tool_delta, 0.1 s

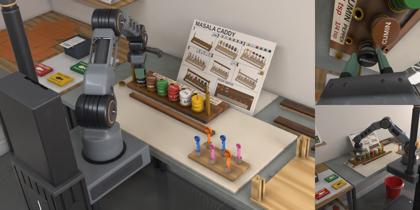R -165 997 1793, 1 100 1, -11 1 -99, 47. Base. Camera 1096, -5 55 83, 100 9 0

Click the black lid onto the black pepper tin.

R500500505500500500490 B500500500
